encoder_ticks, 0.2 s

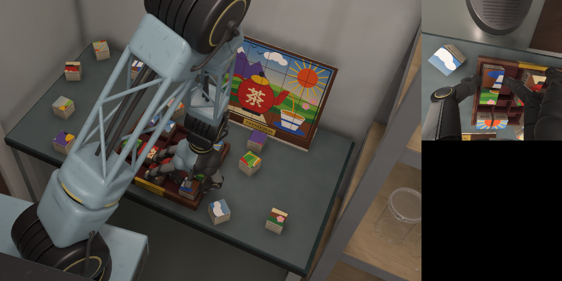R joints 39 30 17 139 -14 14 -98, 445 -136 71, 0 10 -100, 3 99 10, 43, tips 0 -34 176, 30 113 166, 0 33 178, -30 114 165. Torso joints 574. Base. Camera -281 -322 1242, 60 12 -79, 27 -96 6
2489,2393,2246,3630,1885,2211,938,43,0,-34,176,30,113,166,0,33,178,-30,114,165,574,0,0,2048

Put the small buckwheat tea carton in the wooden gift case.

2494,2388,2252,3630,1887,2217,936,48,0,-38,176,30,114,165,0,36,178,-30,114,165,574,0,0,2048
